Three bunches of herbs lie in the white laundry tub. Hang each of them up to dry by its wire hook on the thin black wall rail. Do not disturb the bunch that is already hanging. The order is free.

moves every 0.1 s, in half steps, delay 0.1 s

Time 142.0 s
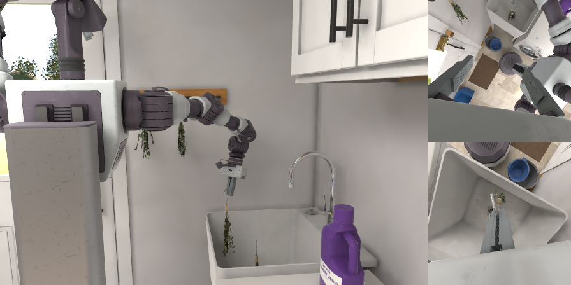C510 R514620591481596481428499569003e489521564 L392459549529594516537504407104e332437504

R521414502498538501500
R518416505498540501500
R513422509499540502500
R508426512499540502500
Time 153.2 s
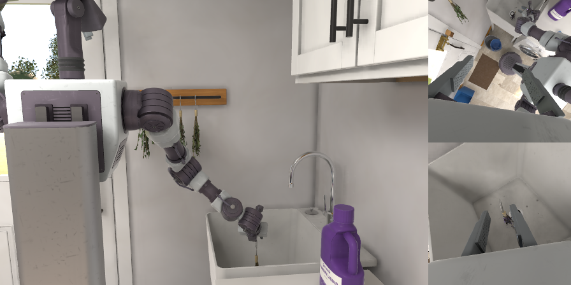C510 R541658577518562576597500477040e468577548 L392459549529594516537504407104e332437505

hold
L497504503
R496512501e514520490 L497514503e521506494
R496528501e514536490 L497530503e521522494
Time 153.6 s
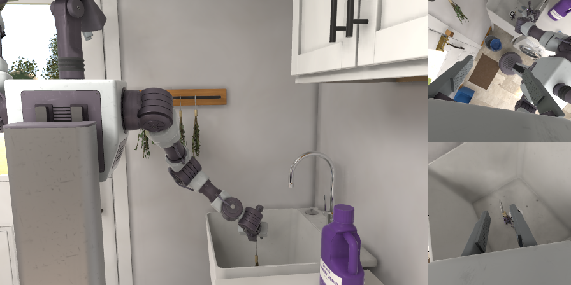C510 R541658577518562576597500477040e468577548 L392460549529594516537504407104e332437504

R496540501e514548490 L495540504e521534494
R499538502e514544492 L495538505e521532492
R499526502e514532492 L497526503e521520492
L497512503e523504494
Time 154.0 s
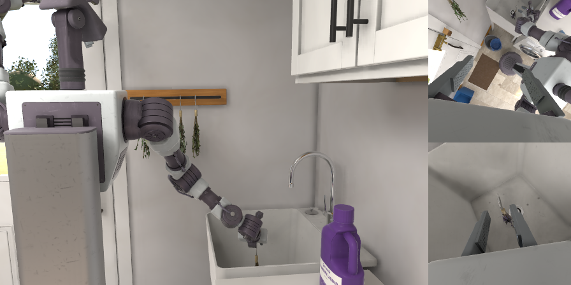C510 R541665577518562576597500477040e468584548 L391467550529594516537504407104e332444504

hold
hold
hold
hold
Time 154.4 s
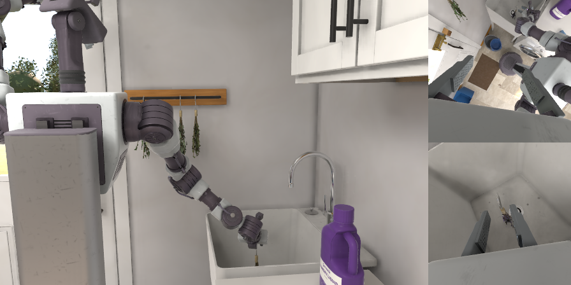C510 R541665577518562576597500477040e468585549 L391467549529594516537504407104e332445504

R498520507
R499538513500500500497
R500556516500502500500
R502564516
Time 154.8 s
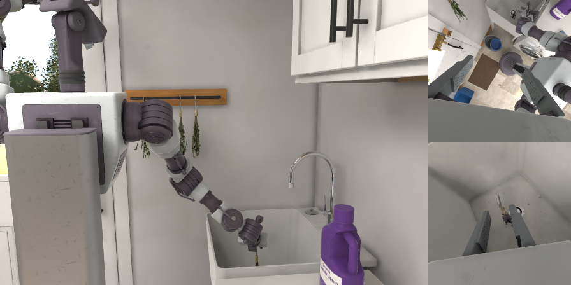C510 R541670578518562576597500477037e469586547 L391467550529594516537504407104e332445505

R501564518
R501554518
R499544519
R501538520499500498497
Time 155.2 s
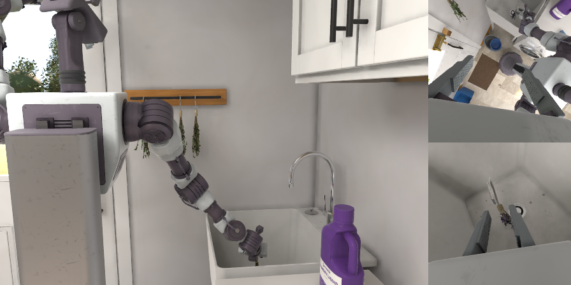C510 R542682582518562576597500476037e475591540 L392467549529594516537504407104e332445504

R502532522e537524452
R503530524e539524448
R504526522e543522446
R501520518e544516450
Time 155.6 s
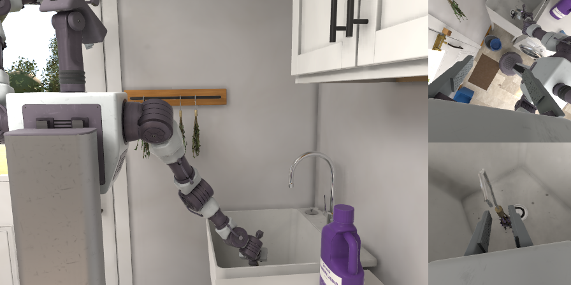C510 R543689586519562576597500476034e479596533 L391467549529594516537504407104e332445504

R497512511e534510464
Re525504477
hold
R496498499500502500480
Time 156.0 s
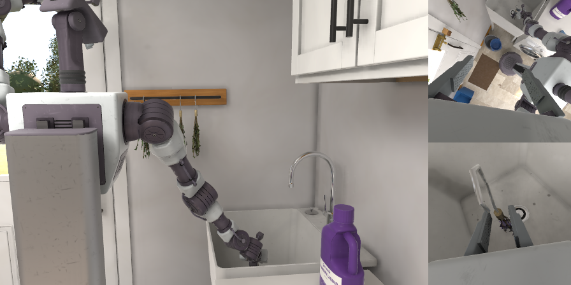C510 R543691588519562576597500476034e483597529 L392467549529594516537504407104e332445504

hold
hold
hold
hold
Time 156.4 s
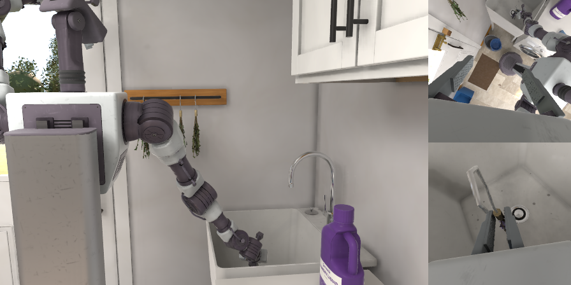C510 R543691588519562576597500476019e482597529 L391467549529594516537504407104e332445504

hold
hold
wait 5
R496476501e494498508
R497450505498498501500e473490530
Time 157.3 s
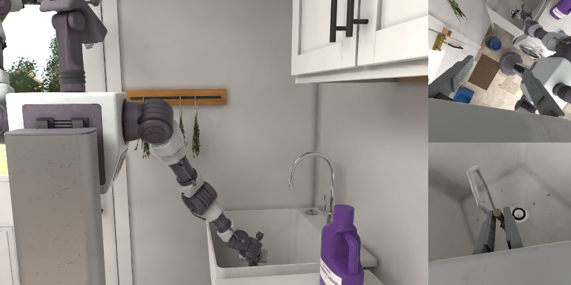C510 R543691588519562576597500476018e482597529 L392467549529594516537504407104e332445504

R494422516500494500500e461476546
R490404524500490500500
R481394536500480500500
R475394544500470500500
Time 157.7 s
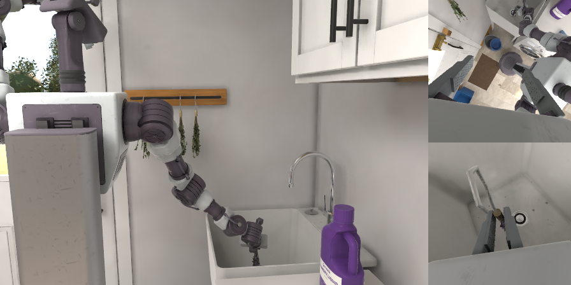C510 R542674591515562577598500481018e472593540 L391467550529594516537504407104e332445504

R469396546502466499500
R464396543502470499500
R462396542500476500500
R460394542500480500500
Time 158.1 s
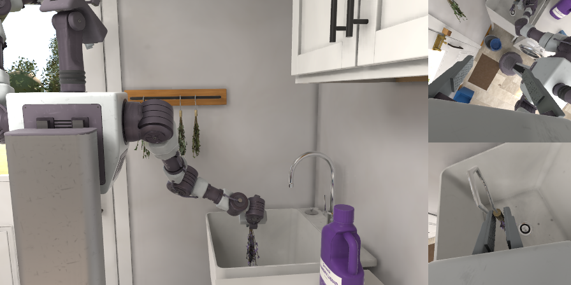C510 R537652600499562578600500501018e466587547 L392467549529594516537504407104e332445504

R459396540500488500500
R461396540
R461396540
R463398539
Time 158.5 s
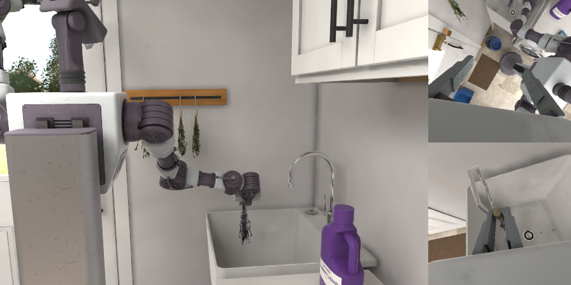C510 R529630608494562578600500508018e457583552 L391467550529594516537504407104e332445504

R461398540
R461398540
R461398540
R461398540
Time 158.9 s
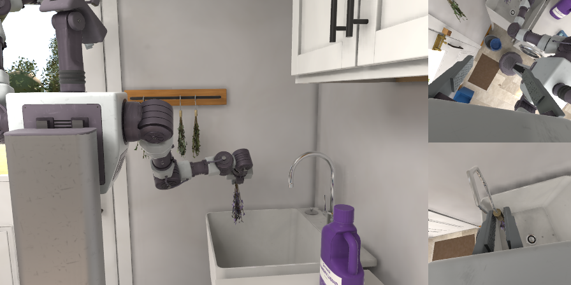C510 R522608615494562578600500508018e451582552 L392467549529594516537504407104e332445504

R462396542
R462396542
R460398542
R458398545e526466526
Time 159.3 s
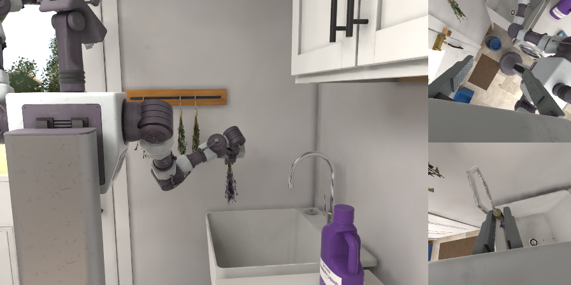C510 R514587623494562578600500508018e452583552 L391467549529594516537504407104e332445504

R458398545502498499500e527460530
R457398547e529454531
R457398547
R457400547
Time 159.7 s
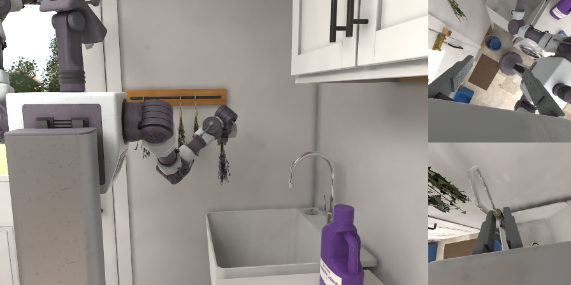C510 R506566632493562578600500509018e457577556 L391467549529594516537504407104e332445504

R460408544
R464416541
R470436533
R480458524
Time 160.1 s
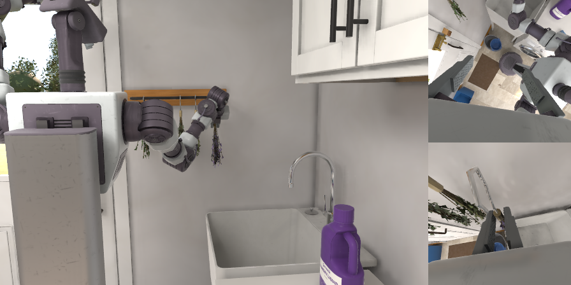C510 R499548640493562578600500509018e462568561 L391467549529594516537504407104e332445504

R487478514
R492492508
hold
R497502503
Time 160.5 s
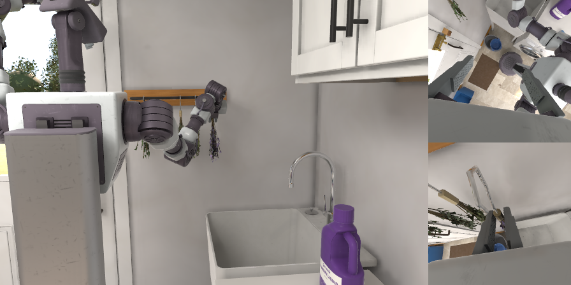C510 R497543643493562578600500509018e462563563 L391467549529594516537504407104e332445504

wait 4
R497504503
hold
hold
hold
R495502518
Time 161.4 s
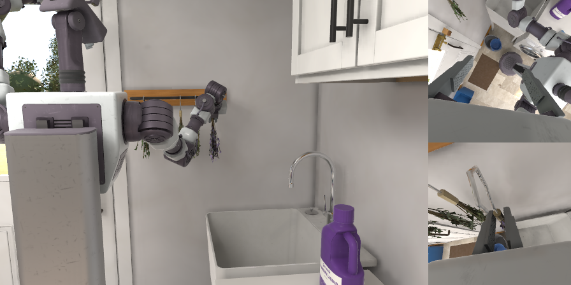C510 R497544643493562578600500509018e462563563 L391467549529594516537504407104e332445504

R494502531
R494500539
R495500541501500502500
R493500543
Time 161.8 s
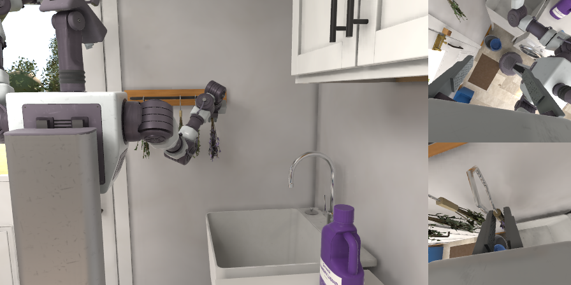C510 R497544647493562578600500509018e463561564 L391467549529594516537504407104e332445504

R493500541
R494500537 L496502501
R495496533
R495492526
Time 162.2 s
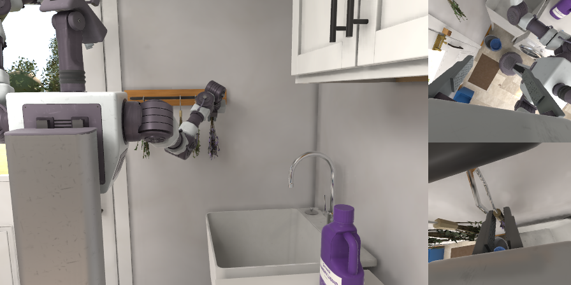C510 R496543655492562578600501509018e463556566 L391467549529594516537504407104e332445504

R494488522
R495486520
R495484518
R495482512
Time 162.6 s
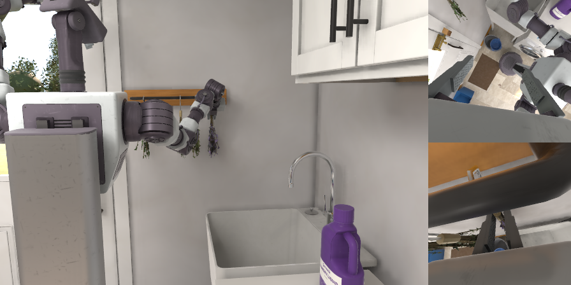C510 R495541660492562578600501509018e463552568 L391467549529594516537504407104e332445504

R496480507
R497478503
R497478503
R498478501
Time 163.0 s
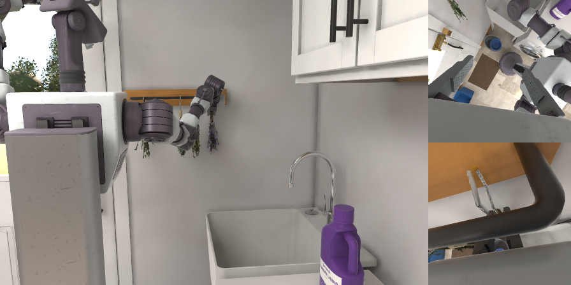C510 R495536661492562578600501509018e464548568 L391467549529594516537504407104e332445504

R498478499
R498482494
R497486490
R498488486
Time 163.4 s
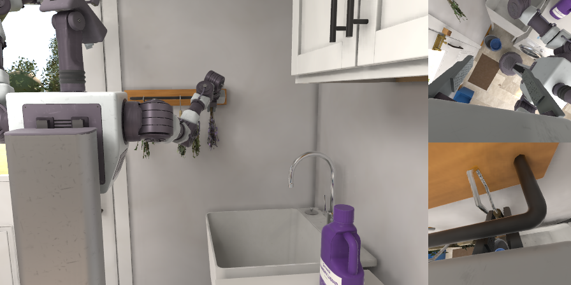C510 R495532660492562578600501509018e465545569 L391467549529594516537504407104e332445504

R498492484
R500502484
R498512484
R498518486
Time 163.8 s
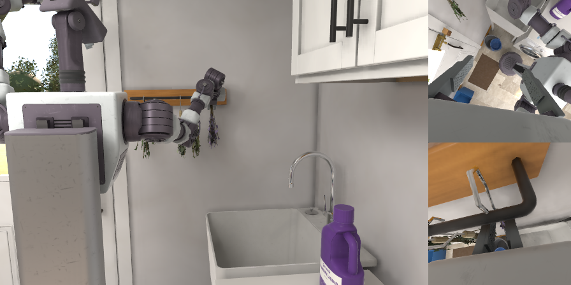C510 R496530657492561579600501509018e466546569 L391467549529594516537504407104e332445504

R497520490
R498522492
R497524497
R498522499
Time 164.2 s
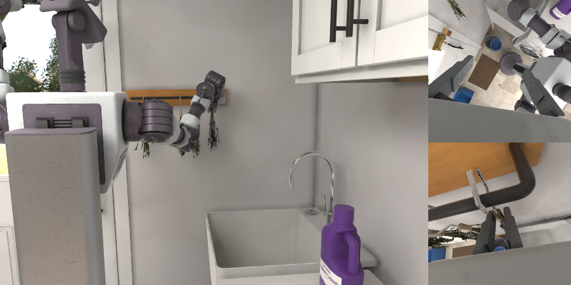C510 R496533654492561578600501509018e465551568 L391467549529594516537504407104e332445504

R496518501
R497512503
R497508503
hold
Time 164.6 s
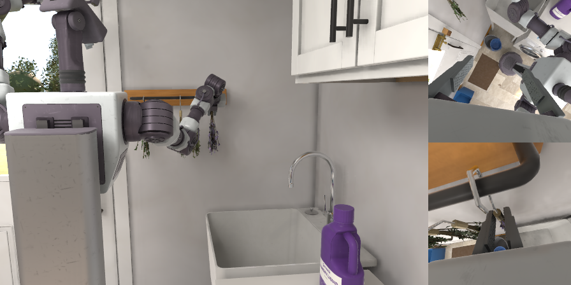C510 R496536653492561578600501509018e464553567 L391467549529594516537504407104e332445504

hold
hold
R497502503500500500516
hold
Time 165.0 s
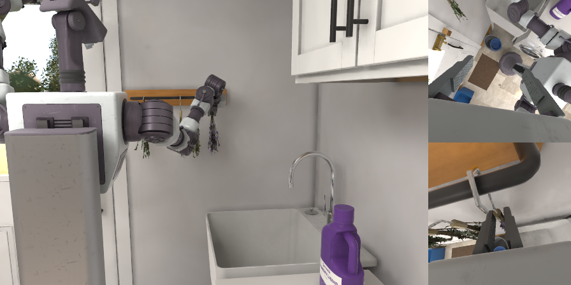C510 R496537653492562578600501509018e464553567 L391467549529594516537504407104e332445504

hold
hold
hold
hold
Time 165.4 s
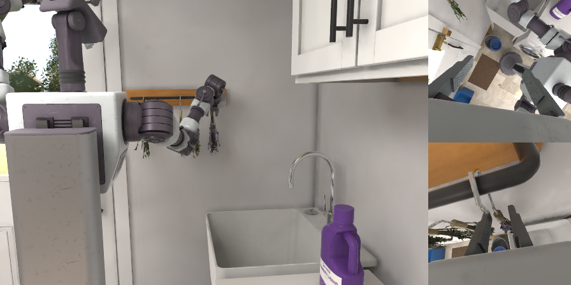C510 R496537653492561579600501509034e464553567 L391467549529594516537504407104e332445504

R498502492
R500502471
R501506452
R502510441e503530489
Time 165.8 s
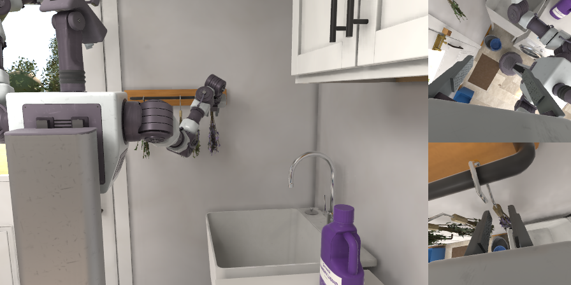C510 R496537649492561579600501509034e464555567 L391467550529594516537504407104e332445504

R503514435502500499521e494536487
R504522432511500501500
R504530431517500502539
R503534429519502501500
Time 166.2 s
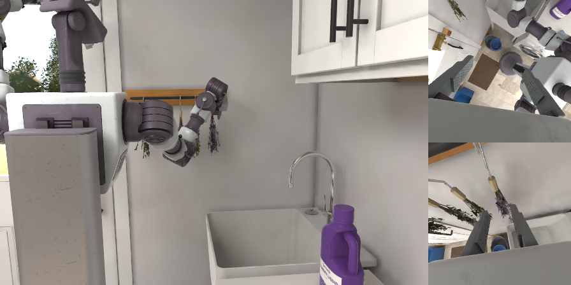C510 R498539635492557582600501509045e461563564 L392467549529594516537504407104e332445504

R503532435515502500533
R502528448512500499500
R500520469508500500500
R499512488
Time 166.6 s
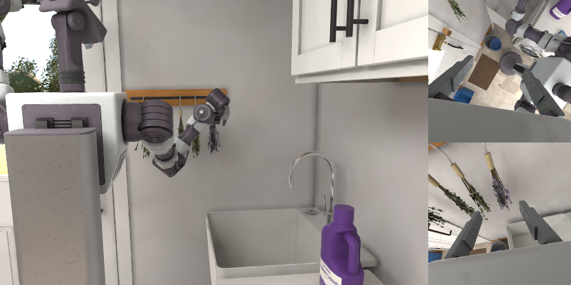C510 R499545623493547588600500509081e453572560 L391467549529594516537504407104e332445504

hold
hold
hold
R496502501
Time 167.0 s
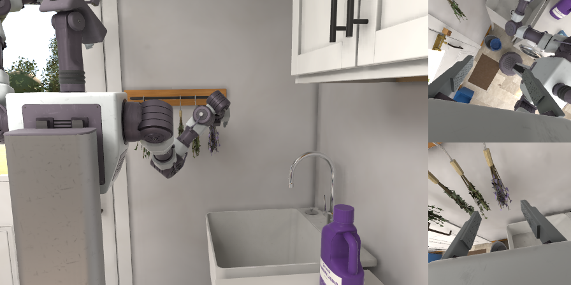C510 R499545622493547588600500508083e451573559 L392467549529594516537504407104e332445504

R496502501
hold
hold
hold
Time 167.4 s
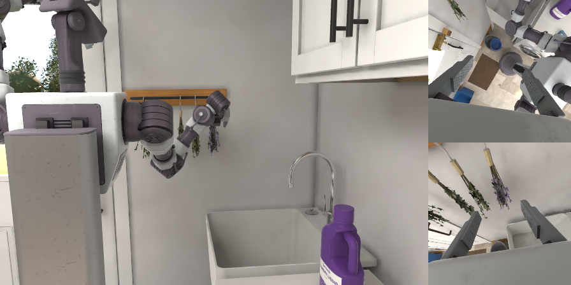C510 R499545622493547588600500508083e451573559 L391467549529594516537504407104e332445504

hold
hold
hold
hold
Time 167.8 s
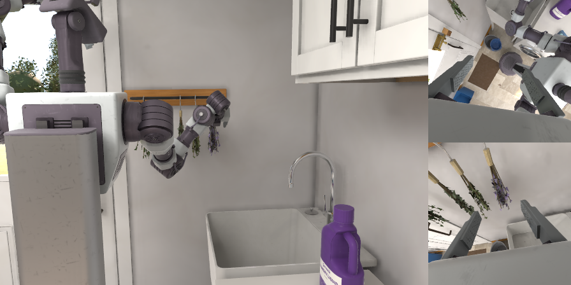C510 R499545622493547588600500508083e451573559 L391467549529594516537504407104e332445504

hold
hold
hold
hold
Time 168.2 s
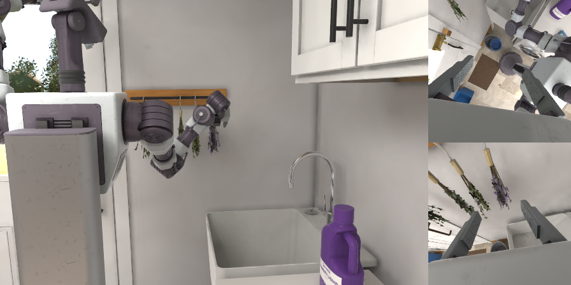C510 R499545622493547588600500508083e451573559 L391467549529594516537504407104e332445504

done
